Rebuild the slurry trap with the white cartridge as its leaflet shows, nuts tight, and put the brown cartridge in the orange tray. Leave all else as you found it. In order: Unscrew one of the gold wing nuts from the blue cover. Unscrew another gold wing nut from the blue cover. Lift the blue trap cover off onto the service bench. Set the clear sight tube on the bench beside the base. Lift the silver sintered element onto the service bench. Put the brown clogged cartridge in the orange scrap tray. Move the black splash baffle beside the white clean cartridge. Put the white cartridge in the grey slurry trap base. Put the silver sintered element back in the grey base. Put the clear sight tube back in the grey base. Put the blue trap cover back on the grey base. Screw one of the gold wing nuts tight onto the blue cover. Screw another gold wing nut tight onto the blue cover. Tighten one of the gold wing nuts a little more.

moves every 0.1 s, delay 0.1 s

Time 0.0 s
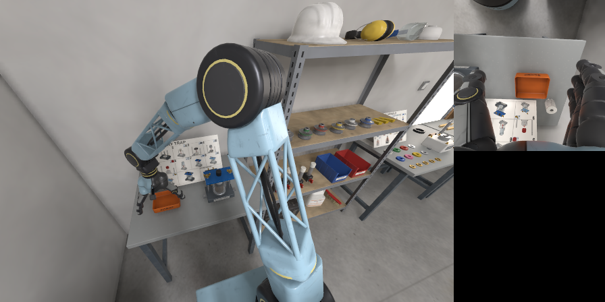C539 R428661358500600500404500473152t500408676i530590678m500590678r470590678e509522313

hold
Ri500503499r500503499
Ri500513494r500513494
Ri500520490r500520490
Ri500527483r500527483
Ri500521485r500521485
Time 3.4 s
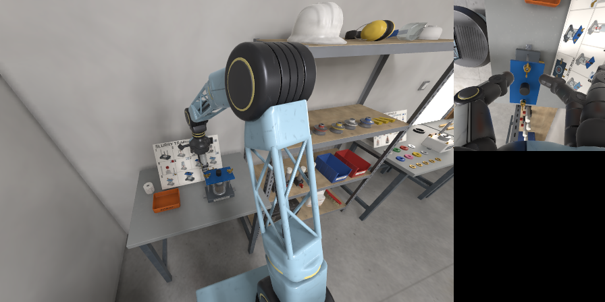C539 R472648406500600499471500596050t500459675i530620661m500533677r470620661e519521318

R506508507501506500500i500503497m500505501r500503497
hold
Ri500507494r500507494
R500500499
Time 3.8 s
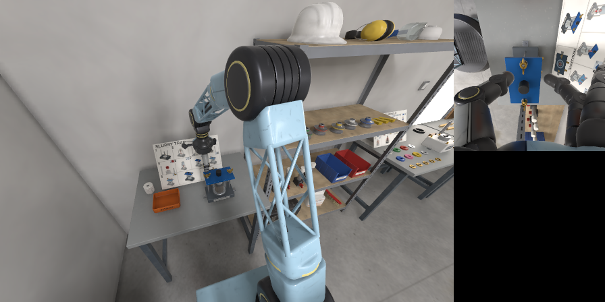C538 R474650408500600500476500597054t500460676i530619662m500537678r470619662e519522319

Ri500505496r500505496
R498502503i500502498r500502498
R496504508500499500500i500501499r500501499
R492511516499498499500
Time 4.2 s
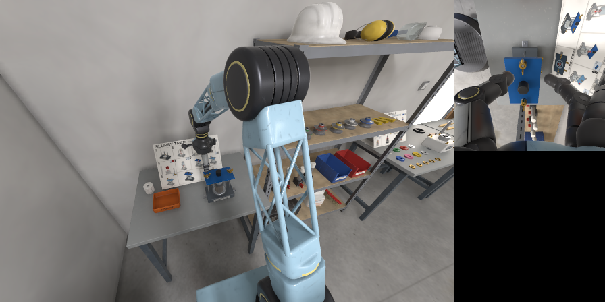C538 R473651410500600500475500597054t500460676i530624658m500538678r470624658e518523321

R488518523500497500500
R488524522500498500500
R493523515500499500500
R497519508
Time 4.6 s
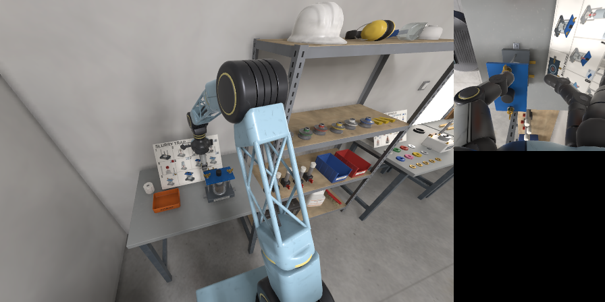C539 R469660418501600499473501596054t500460676i530625657m500538678r470624657e513530331

R499517503
R497511496
R494505488
R495500483
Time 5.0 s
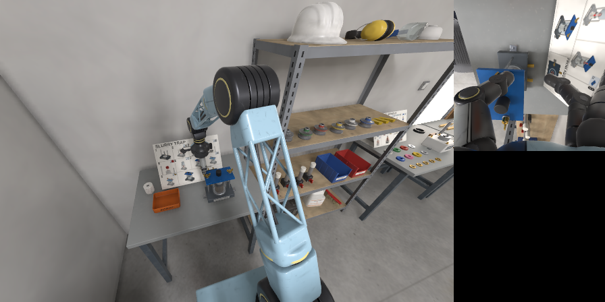C539 R467665416500600499472501596053t500461675i530625657m500538678r470624657e512531332

R500499482
R507500481
R514500481t500497501
R522499490
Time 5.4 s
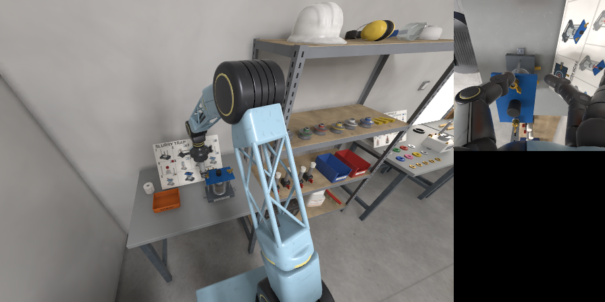C539 R470665409500600500472500596052t500462675i530625657m500538678r470624657e514528327

R529499502t500497501
R526499517
R514499529
R496500531
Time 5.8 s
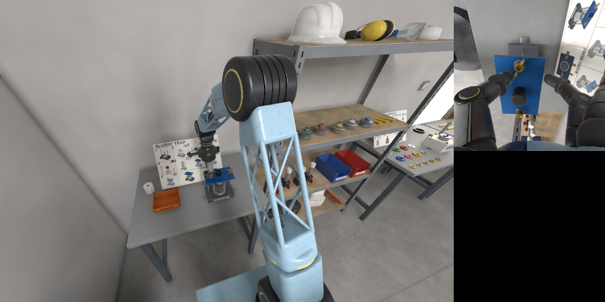C538 R479665414500600500472500596057t500457677i530625657m500538678r470624657e517528329

R479501524
R470500508t500503499
R469499491
R479499477t500503499
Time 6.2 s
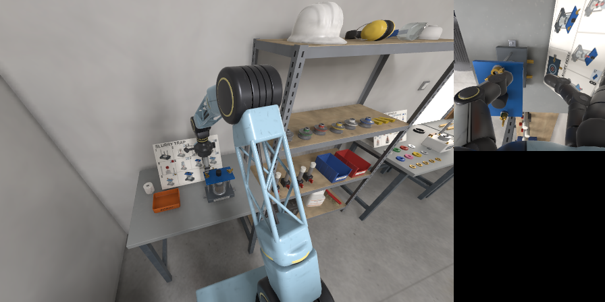C539 R469665419500600499472501596054t500460676i530625657m500538678r470624657e512532333

R494500468t500501500
R512500472
R527499482
R532499500t500498501
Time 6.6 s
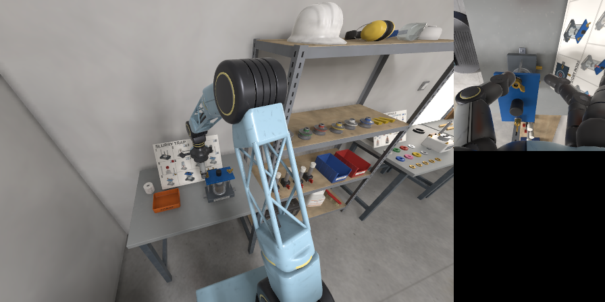C538 R472665408500600500472500596052t500462675i530625657m500538678r470624657e515527326

R528500516t500497501
R513500528
R496500532
R480500523
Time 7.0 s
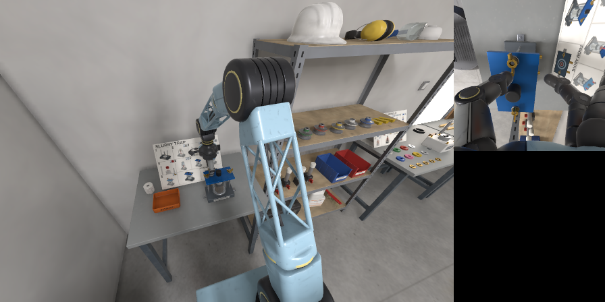C539 R478665418500600499472501596056t500458677i530625657m500538678r470624657e516529331

R469500509t500502499
R470499491t500503499
R478499476t500503499
R495500469
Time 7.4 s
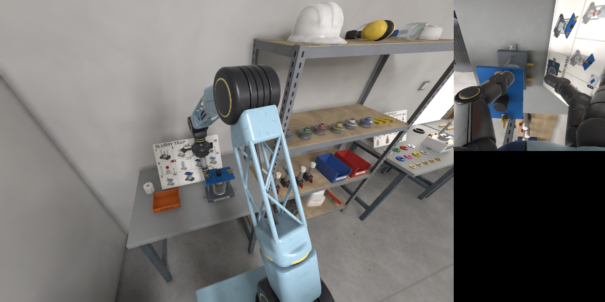C539 R467665416500600499472501596052t500462675i530625657m500538678r470625657e512531331

R512500470
R526500482
R532499499t500497501
R527500517
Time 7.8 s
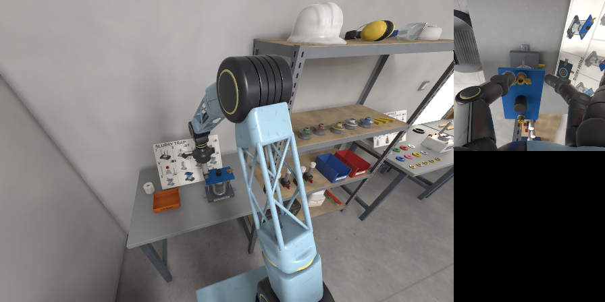C538 R475664408500600500472500596052t500462675i530625657m500538678r470625657e516526325

R515500529t500497501
R496500531
R479500525t500501500
R470500509
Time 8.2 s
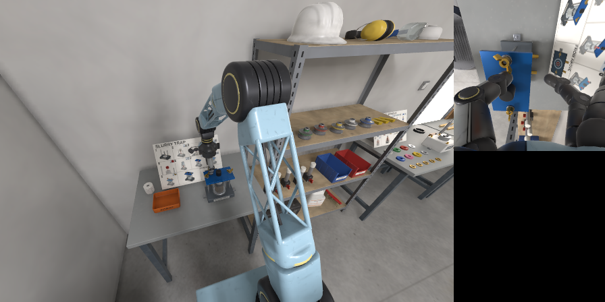C539 R475664420500600499472501596057t500457677i530625657m500538678r470625657e515531333

R469500491t500503499
R479499477t500503499
R494499468
R512499471
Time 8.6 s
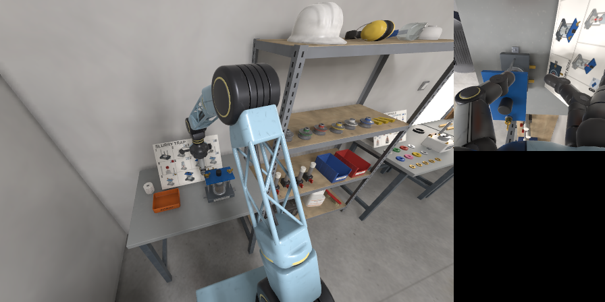C539 R467664412500600500472500596052t500462675i530625657m500538678r470625657e512529329

R526500481
R531500499
R528500516t500497501
R514500528
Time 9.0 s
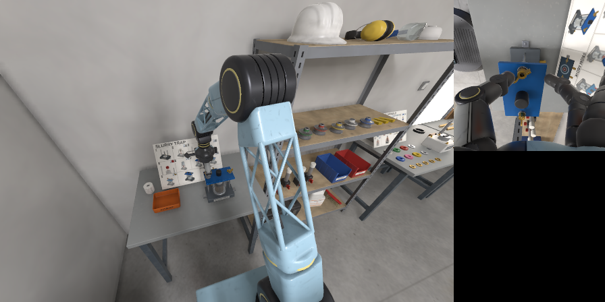C538 R478664411500600500473500596054t500460676i530625657m500538678r470625657e517526326

R497500532
R480500524
R470500510t500502500
R470499492t500503500
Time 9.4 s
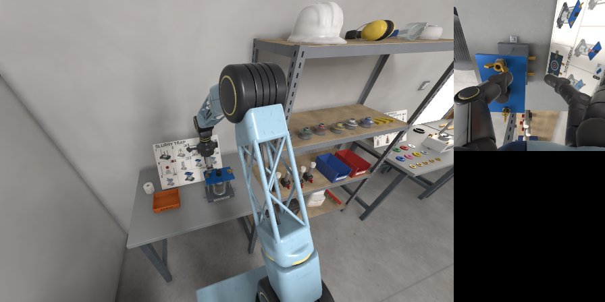C539 R472664420500600499472501596056t500458676i530625657m500538678r470625657e513532333

R477499476t500503499
R494500469
R512500472
R516500480t500499500
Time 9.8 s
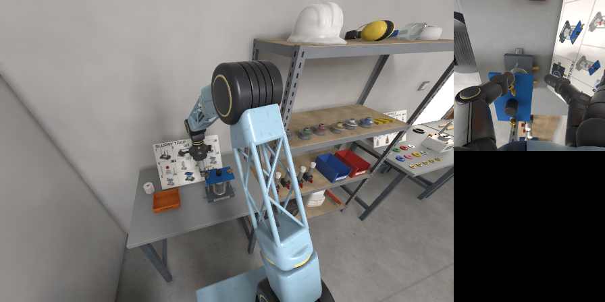C538 R469664410500600500472500596053t500461676i530625657m500538678r470625657e513528327

R506499485
R504500489
R515501493
R518501497
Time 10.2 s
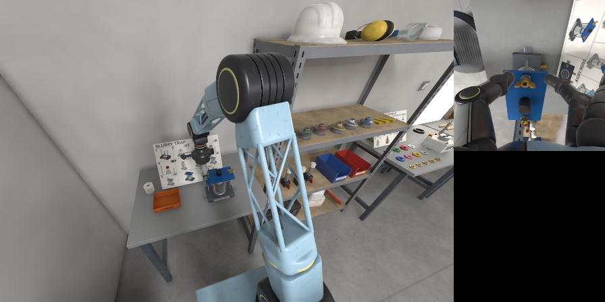C539 R474664405500600500472500596053t500461676i530625657m500538678r470625657e516525323

R509500498
hold
hold
hold
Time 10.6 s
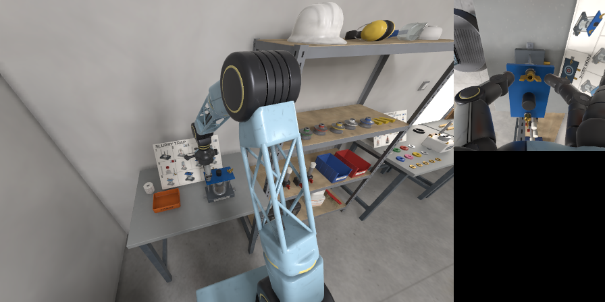C539 R476664404500600500472500596053t500461676i530625657m500538678r470625657e517524323

hold
R500501501t500502500m500498500
R501502501500501500500t500505500m500494500
Rt500508500m500491500
Rt500510500m500489500
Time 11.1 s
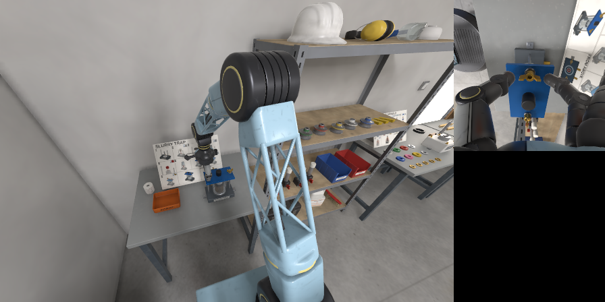C539 R476665404500600500473500596047t500464676i530625657m500534678r470625657e517525323

Rt500502500i500499501m500496499r500499501
Rt500504499i500496503m500493498r500496503
Rt500506498i500493506m500488496r500493506
Rt500507498i500493506m500488496r500493506
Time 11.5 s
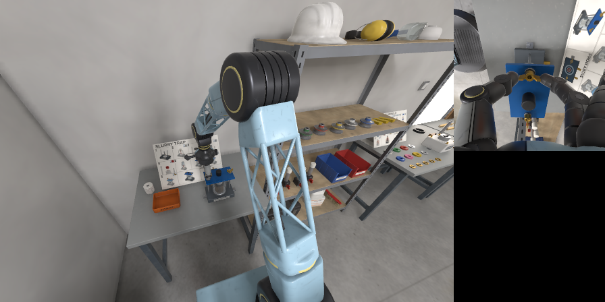C539 R476665404500600500473500596036t500469675i530622660m500529678r470622660e517525323

Rt500508498i500492506m500487496r500492506
R500499500i500492506m500487497r500492506
R501494500i500492506r500492506
R503490500i500492505r500492505
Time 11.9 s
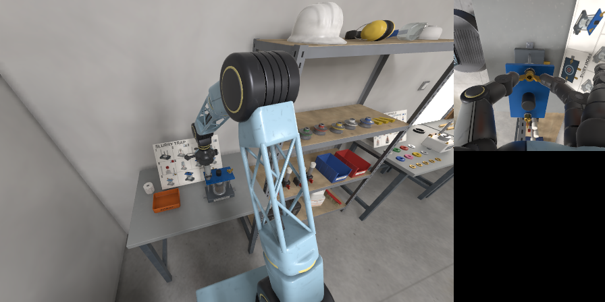C539 R476665404500600500473500596034t500470675i530612667m500528678r470612667e517524323

R510491502
R516497505500499500500
R515507505i500494503r500495503
R510514503500499500500i500493503r500494503
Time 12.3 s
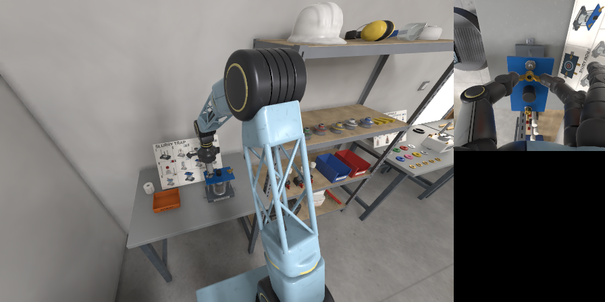C539 R480662406500600500473500596034t500470675i530605671m500528678r470605671e519524322

R504514501
R501510500i500494503r500496502
R500504500i500496502r500496502
hold
